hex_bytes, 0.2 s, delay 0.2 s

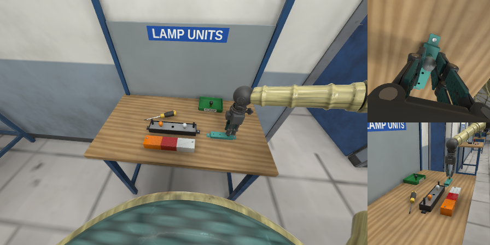R 258 591 492, 0 100 0, -6 0 -100, 22. Camera 657, 0 73 68, 100 0 0

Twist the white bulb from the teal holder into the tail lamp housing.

6B47DC6E1800800800DA8
